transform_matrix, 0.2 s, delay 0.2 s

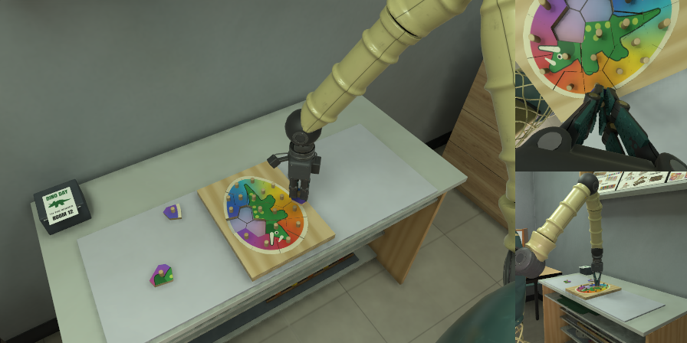R 607 -350 99, -1 -1 -100, 35 -94 1, 6. Camera 284 319 944, 39 -57 -72, -84 -55 -2
matrix: 0.936 0.353 -0.007 0.607 0.353 -0.936 -0.008 -0.350 -0.010 0.005 -1.000 0.099; gripper: 0.006

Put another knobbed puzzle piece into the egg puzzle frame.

matrix: 0.943 0.333 -0.004 0.690 0.333 -0.943 -0.002 -0.279 -0.004 0.000 -1.000 0.094; gripper: 0.007
